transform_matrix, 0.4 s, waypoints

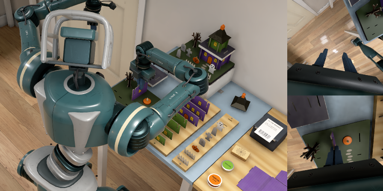R 436 10 68, -1 0 -100, -14 -99 0, 2. L 470 314 198, 0 -1 -100, -82 -57 1, 48. Base. Camera -681 -666 1320, 61 36 -71, 58 -81 9
right matrix: 0.990 -0.142 -0.005 0.436 -0.142 -0.990 0.002 0.010 -0.005 -0.002 -1.000 0.068; gripper: 0.002
left matrix: 0.573 -0.819 -0.004 0.470 -0.819 -0.573 -0.007 0.314 0.003 0.008 -1.000 0.198; gripper: 0.048
base: 0.000 0.000 0.000

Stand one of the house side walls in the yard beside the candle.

right matrix: 0.988 -0.152 0.000 0.436 -0.152 -0.988 0.001 0.010 0.000 -0.001 -1.000 0.067; gripper: 0.016
left matrix: 0.569 -0.823 0.001 0.470 -0.823 -0.569 -0.004 0.314 0.004 0.002 -1.000 0.198
base: 0.000 0.000 0.001
